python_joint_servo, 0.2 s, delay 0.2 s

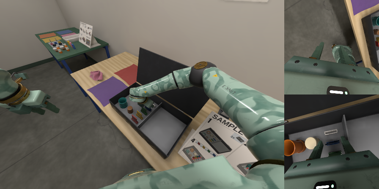R joints 88 13 -119 85 -147 96 110, 510 -144 78, 29 -42 -86, -82 -57 0, 59. L joints 109 71 -105 119 -122 94 15, 431 336 261, 17 -2 -99, -8 -100 0, 50. Torso joints 381. Base. Head -12 48. Camera 129 -16 616, 65 -14 -74, -21 -98 0
right.servo_j([1.538, 0.227, -2.083, 1.482, -2.570, 1.682, 1.911])
right.gripper.move(0.059)
left.servo_j([1.903, 1.243, -1.835, 2.071, -2.129, 1.648, 0.256])
left.gripper.move(0.050)
torso.move(0.381)
base.move(0.000, 0.000, 0.000)
head.move(-0.208, 0.838)

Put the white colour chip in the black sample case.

right.servo_j([1.708, 0.263, -2.064, 1.649, -2.522, 1.778, 1.839])
